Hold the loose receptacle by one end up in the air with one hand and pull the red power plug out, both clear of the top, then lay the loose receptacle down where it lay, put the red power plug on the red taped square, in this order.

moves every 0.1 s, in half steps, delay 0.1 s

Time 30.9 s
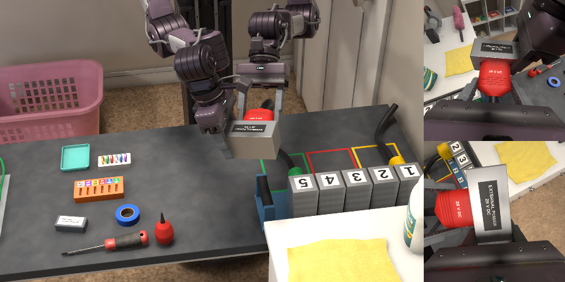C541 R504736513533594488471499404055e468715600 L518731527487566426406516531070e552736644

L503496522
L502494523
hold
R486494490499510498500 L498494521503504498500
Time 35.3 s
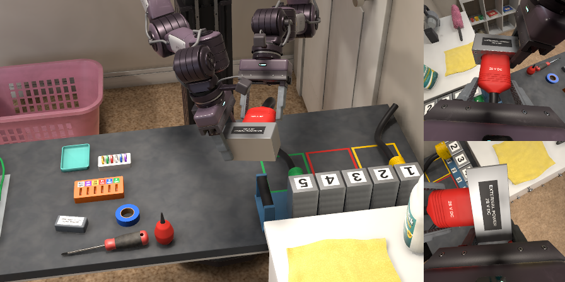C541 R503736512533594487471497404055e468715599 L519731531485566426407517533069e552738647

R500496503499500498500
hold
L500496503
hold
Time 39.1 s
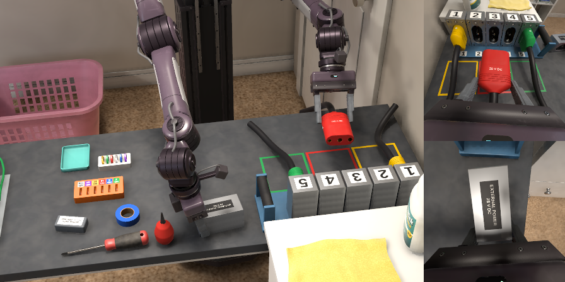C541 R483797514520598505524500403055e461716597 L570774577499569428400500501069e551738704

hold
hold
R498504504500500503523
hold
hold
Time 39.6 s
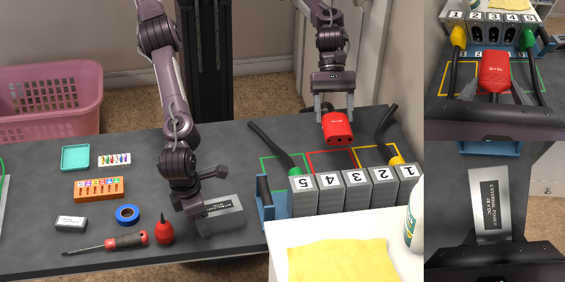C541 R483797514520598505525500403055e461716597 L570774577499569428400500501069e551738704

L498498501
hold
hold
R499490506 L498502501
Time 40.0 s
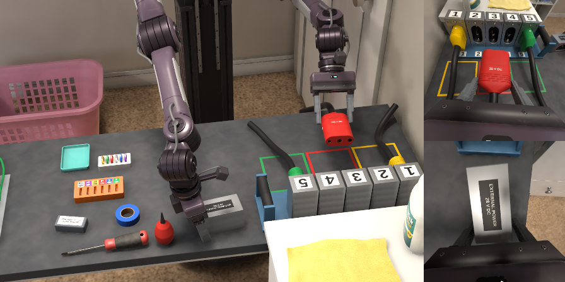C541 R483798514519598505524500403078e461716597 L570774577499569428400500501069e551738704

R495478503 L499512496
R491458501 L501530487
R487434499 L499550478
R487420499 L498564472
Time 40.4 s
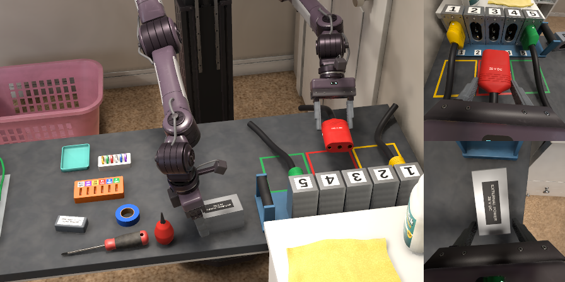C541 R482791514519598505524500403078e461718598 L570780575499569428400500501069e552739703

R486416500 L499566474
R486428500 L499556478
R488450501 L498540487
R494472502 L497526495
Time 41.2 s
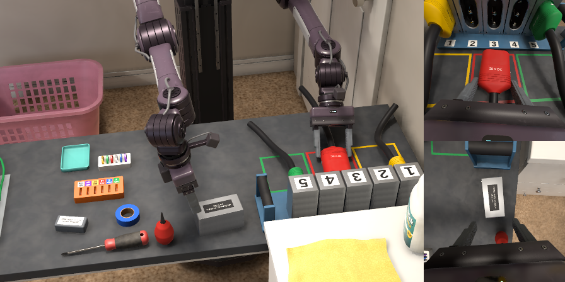C541 R479773514519598505524500403078e460720600 L570796569499569427400499501069e553741695

hold
hold
R500498500
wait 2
R500500503
hold
L500508503500500500523
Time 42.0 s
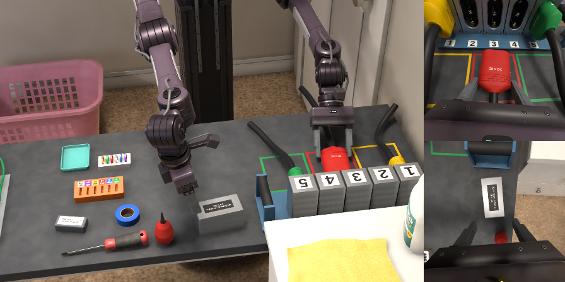C541 R479773513519598505524500403078e460719600 L570796569499569427400499501069e553741695

hold
hold
hold
hold
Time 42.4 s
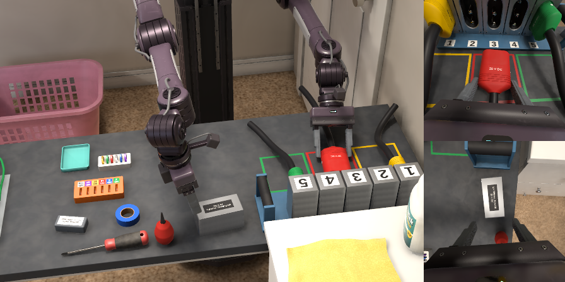C541 R479773513519598505524500403078e460719600 L570796569498569427400499501076e553741695

hold
L501498502
L501490504
L501476509
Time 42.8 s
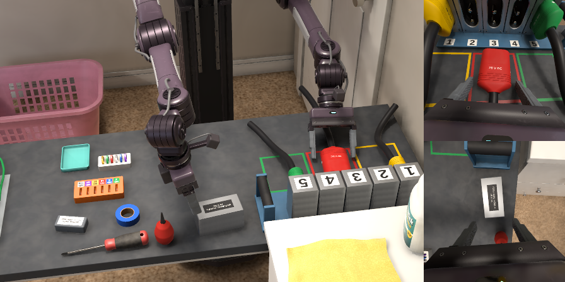C541 R479773513519598505524500403078e460719600 L570796569499569427400499501092e553741695

L500454514
L500434517
L499428520e490496514
L499432520
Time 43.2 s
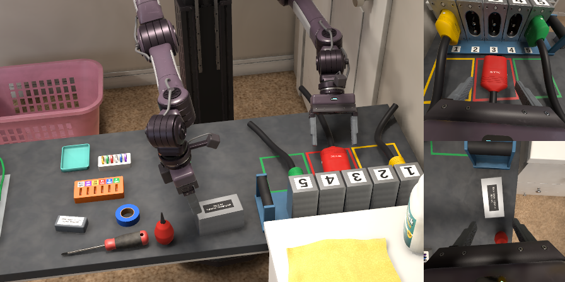C541 R479773513519598505524500403078e460720600 L570785572499569428400499501092e553740699

L498448514
L499468508
L501484504
hold
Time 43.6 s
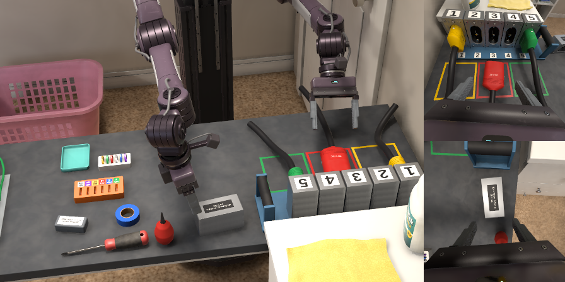C541 R479773513519598505524500403078e460719600 L570776574499569428400499501092e551740701

hold
hold
hold
hold
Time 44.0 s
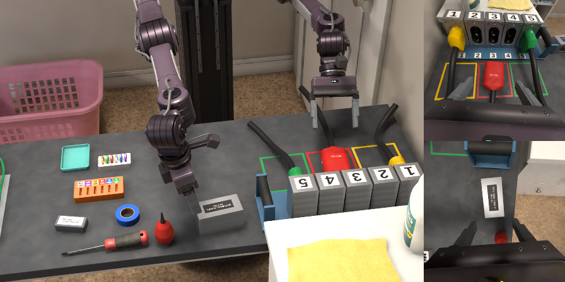C541 R479773513519598505524500403078e460719600 L570776574499569428400499501092e551740701

hold
hold
hold
hold
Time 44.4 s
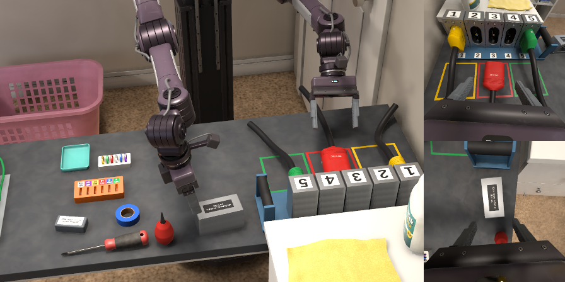C541 R479773513519598505524500403078e460719600 L570776574499569428400499501092e551740701

done
